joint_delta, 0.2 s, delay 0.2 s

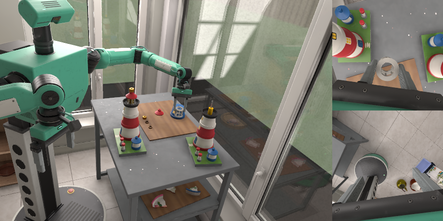R joints 142 73 -119 125 -67 99 -130, 413 -358 427, 0 0 -100, 0 -100 0, 110. L joints 59 76 -60 100 -82 77 -50, 549 450 226, 11 -33 -94, -94 -35 1, 47. Torso joints 712. Base. Camera 874 -805 945, -27 83 -50, 93 36 11

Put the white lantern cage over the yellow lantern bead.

R502500501499502502500500 L613408522379480623537494 T498 B500500500
